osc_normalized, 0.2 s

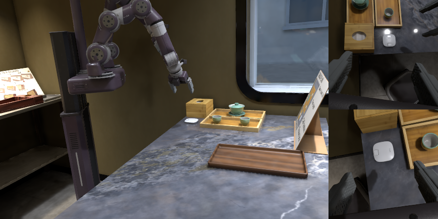R 473 -76 220, 29 48 -83, 86 -51 1, 93. L 419 184 418, 42 -39 -82, -67 -74 0, 94. Base. Camera 298 -1501 503, 4 96 -26, 100 -6 -8

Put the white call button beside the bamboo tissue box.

[-0.006, -0.010, 0.025, 0.000, 0.000, 0.000, -0.97, 0.000, 0.000, 0.000, 0.000, 0.000, 0.000, -1.00, 0.000, 0.000, 0.000]
